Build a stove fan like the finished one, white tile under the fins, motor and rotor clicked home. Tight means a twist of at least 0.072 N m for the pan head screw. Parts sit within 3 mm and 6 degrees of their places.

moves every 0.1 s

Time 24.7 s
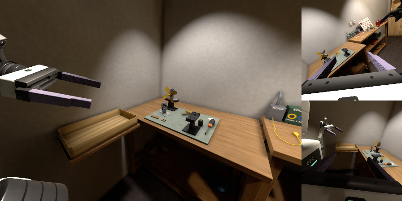C518 R563522270439522576578504562128e607577191 L456520337591530528522520405128e388571298 E549518

hold
R500498500 L500498500
R500494500e500494500 L500494500e500494500
R500489500e500489500 L500489500e500489499
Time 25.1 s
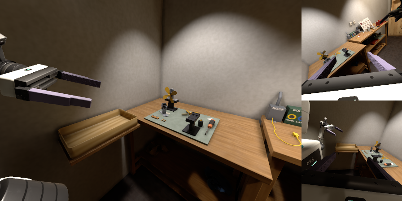C518 R563522270439522576578504562128e607578191 L456519337591530528522520405128e387572298 E549518

R500484500e500484500 L500484500e500484499
R500479500e501479501 L500479500e500479501
R500474500e502475502 L500474500e500475504
R500477500e501477501 L500477500e500477502
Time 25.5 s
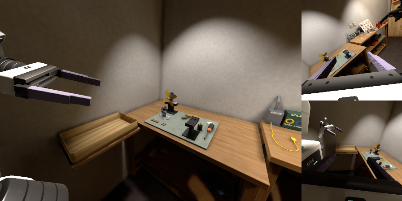C518 R563520270439522576578503562128e607577192 L456518337591530528522521405128e387571299 E549518

R500480500e500480500 L500480500e500480500
R500481500e500481499 L500481500e500481499
R500481500e500481499 L500481500e500482499
R500481500e500481500 L500481500e500481500
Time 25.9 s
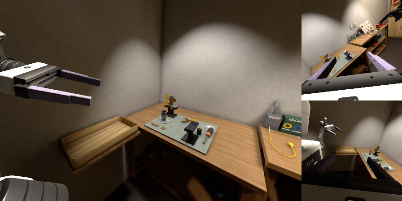C518 R563520270439522576578504562128e607577192 L456518337591530528522520405128e387571299 E549518

R500481500e500482500 L500481500e500481500
R500482500e499482500 L500482500e500482500
R500481500e500481500 L500481500e500481500
R500481500e500481500 L500481500e500481500
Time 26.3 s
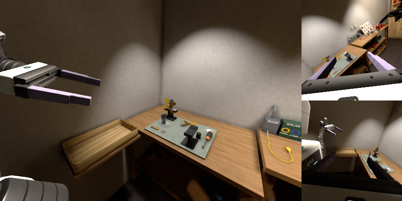C518 R563520270439522576578503562128e607577192 L456518337591530528522520405128e387571299 E549518

R500480500e500481500 L500480500e500481500
R500480500e500481500 L500480500e500481500
R500481500e500481500 L500481500e500481500
R500482500e500482499 L500482500e500482499
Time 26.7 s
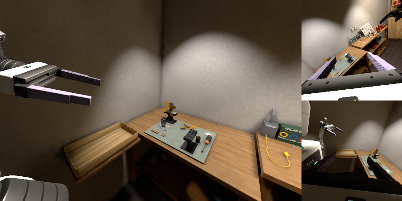C518 R563520270439522576578504562128e607577192 L456518337591530528522520405128e387570299 E549518

R500482500e499482499 L500482500e500482499
R500481500e499481500 L500480500e500481499
R500480500e499480500 L500480500e500480499
R500483500e499482498 L500483500e500483497
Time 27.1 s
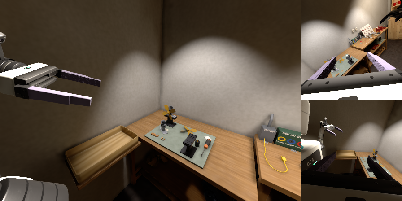C518 R563521270439522576578504562128e607577192 L456518337591530528522520405128e387571299 E549518

R500488500e498487498 L500489500e500488496
R500494500e499494499 L500494500
hold
hold
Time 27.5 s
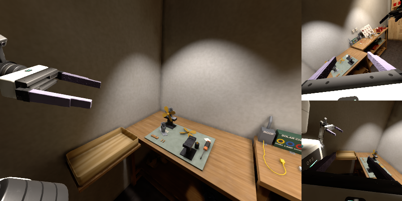C518 R563523270439522576578504562128e606578191 L456520337591530528522520405128e388571298 E549518

hold
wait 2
B501500504
B502500512
B503500520
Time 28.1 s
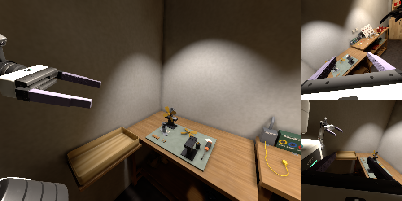C518 R563522270439522576578504562128e607577192 L456519337591530528522520405128e387571297 E549518

B504500527
L499500500 B505500534
B506500541
R499500501 B507500548
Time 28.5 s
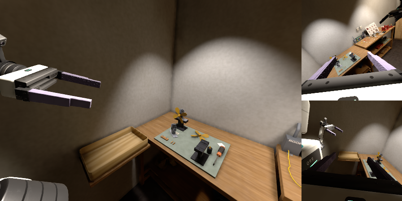C518 R563522270439522576578504562128e607577191 L456519337591530528522520405128e387571298 E549518

B508501554
B509501560
L499500500 B509501565
B510500570
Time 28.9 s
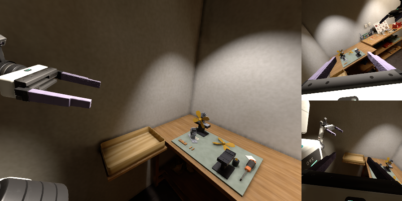C518 R563522270439522576578504562128e606577191 L456520337591530528522520405128e387571298 E549518

B511500573
B511501577
B511501579
B512501581
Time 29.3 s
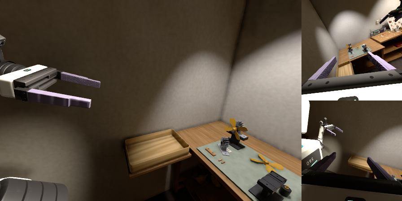C518 R563522270439522576578504562128e606577191 L456519337591530528522520405128e387571298 E549518

B512501583
B512501583
B512501583
B512501582
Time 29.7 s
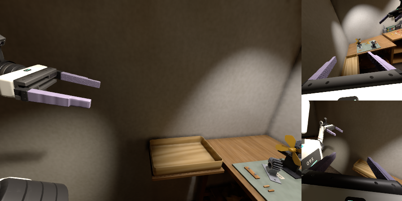C518 R563522270439522576578504562128e608577196 L456519337591530528522520405128e385571295 E549518

B512501580
B511501577
B511501574
B510501571
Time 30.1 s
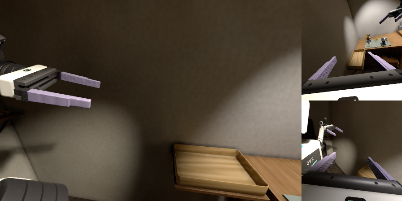C518 R563522270439522576578504562128e607577191 L456519337591530528522520405128e387571298 E549518

B510500566
B509500561
B508500556
B507501550
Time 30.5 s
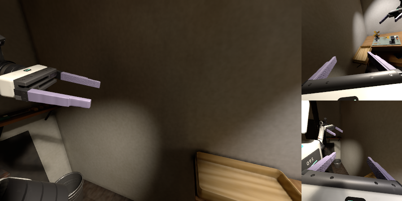C518 R563522270439522576578504562128e606577191 L456519337591530528522520405128e387571298 E549518

L500500500 B506501543
B505500536
L501500500 B504500529
R501500499 B503500521
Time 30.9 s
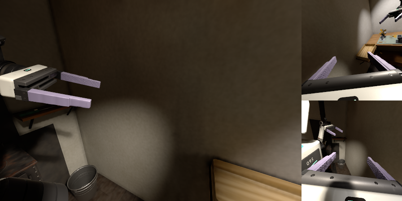C518 R563522270439522576578504562128e607577193 L456519337591530528523520405128e387571297 E549518

B502500514
R500500499 L501500500
B502500498
B505500490
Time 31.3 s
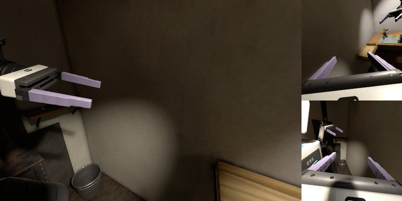C518 R563522270439522576578503562128e607577191 L456519337591530528522520405128e388571298 E549518

B508500481
B512500472
R501500500 L501500500 B515499464
B519499457
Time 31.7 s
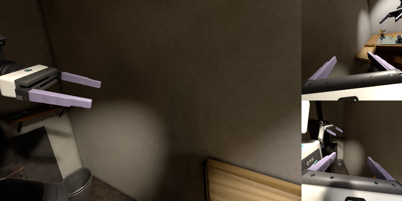C518 R563522270439522576578503562128e607577191 L456520337591530528522520405128e388571298 E549518

B522499450
R501500500 L501500501 B525499443
L501500501 B527498437
R501500499 B529498432
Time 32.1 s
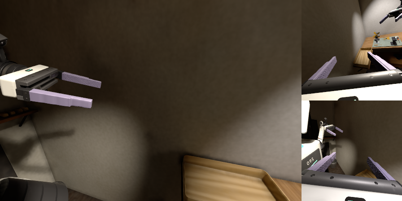C518 R564522270439522576578503562128e607577191 L456520337591530528522520405128e388571298 E549518

B531498427
L501500500 B532498423
L501500500 B533497421
B534497420
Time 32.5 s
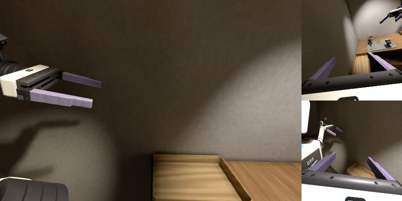C518 R564522270439522576578504562128e607577191 L457520337591530528522520405128e388571298 E549518

B535498419
B535498418
B534497419
B533497421
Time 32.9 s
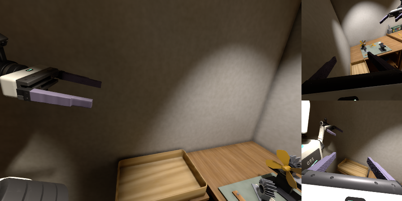C518 R564522270439522576578504562128e607577191 L457520337591530528522520405128e388571298 E549518

B532498424
B531498428
B529498433
B527498438
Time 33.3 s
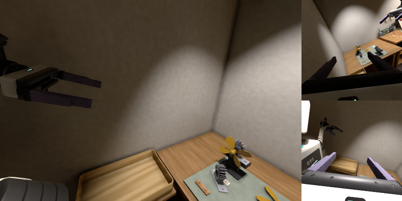C518 R564522270439522576578504562128e607577191 L457520337591530528522520405128e387571298 E549518

B524499443
B521499450
B518499458
R499500500 L498500499 B515500466
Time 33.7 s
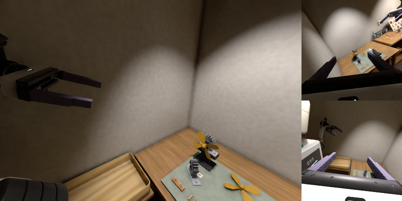C518 R564522270439522576578504562128e607577191 L457520337591530528522520405128e387571298 E549518

B511500473
B507500482
B504500491
R499500500 L499499499
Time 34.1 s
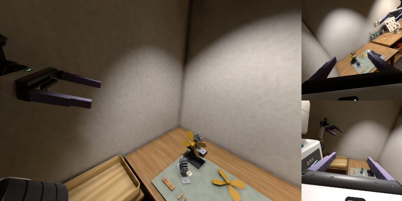C518 R563522270439522576578504562128e606577191 L456520337591530528522520405128e388571298 E549518

hold
hold
hold
hold
E498502
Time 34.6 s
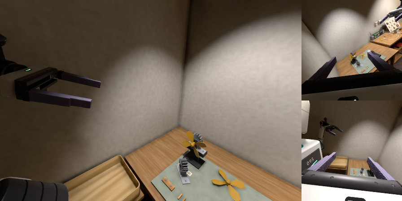C518 R563522270439522576578504562128e606577191 L456519337591530528522520405128e387571298 E549518

E482519
E453548
E422580
E400603
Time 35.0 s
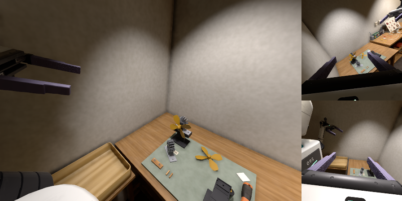C527 R556519280427522565567504574128e611574209 L440516329585530542537520409128e378568280 E540527

E396607
E411592
E442560
hold
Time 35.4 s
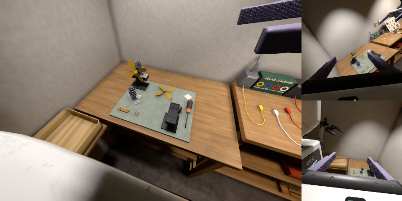C551 R533512302408522532534504594128e611567257 L407509302563530572569520431128e369561233 E517551

hold
hold
hold
hold
hold
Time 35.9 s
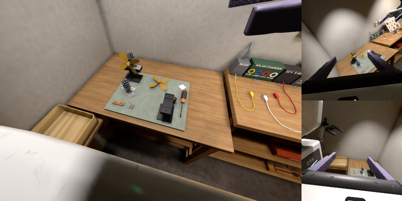C553 R530512304407522529530504595128e610567262 L404509299560530574572520434128e369560228 E515553

R502506508499501499460
R505514517498503498460
R508522528497505496460
R510528535497506495460
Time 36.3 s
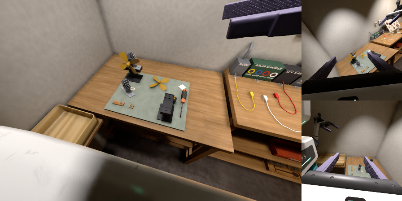C553 R533519313409527533535505593090e611568262 L404509299560530574572520434128e369560228 E515553

R511532538496507494462
R511535539496508494500
R511536539496508494500
R511536539496507494500
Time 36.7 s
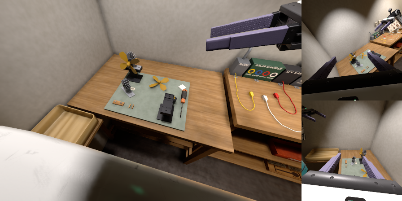C553 R537532327415535539544507589088e610570261 L404509299560530574572520434128e369560228 E515553

R511536538496507494500e494503504
R512536538496508493500e494503505
R512537537496508493500
R511538536496508494500
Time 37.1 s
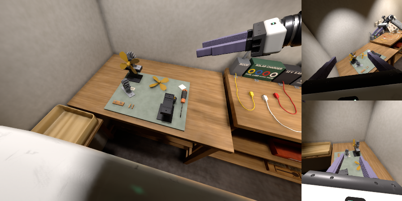C553 R542548344423546545554508584062e608570263 L404509299560530574572520434128e369560228 E515553

R511539535496508494500
R510540534496508494500
R510540532496508494500
R510542531497508493500
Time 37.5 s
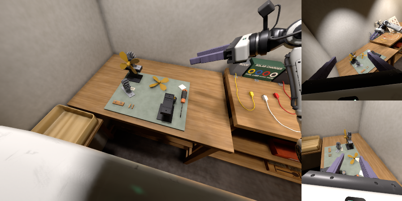C553 R547568361434556550565508576062e605571265 L404509299560530574572520434128e369560228 E515553

R510543530496508493500
R510544529496508494500
R510544527496507494500e486505508
R509546525496507494500
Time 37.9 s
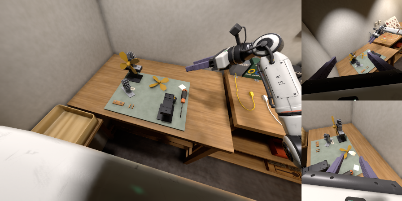C553 R551587373445565553573506568062e600572269 L404509299560530574572520434128e369560228 E515553

R508547522496508494500
R507548519496508494500
R506549516496508494500
R505549513497508494500
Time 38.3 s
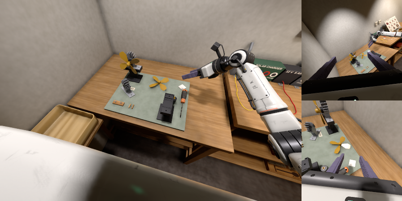C553 R554606380456572554580503560062e594574272 L404509299560530574572520434128e369560228 E515553

R505545508497506495500
R503538505498505496500
R502525503499503497500
R500513500
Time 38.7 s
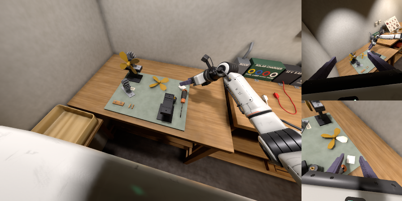C553 R555623383464576554584500555062e590577272 L404509299560530574572520434128e369560228 E515553

R501504500
hold
hold
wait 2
R499503501500501500500
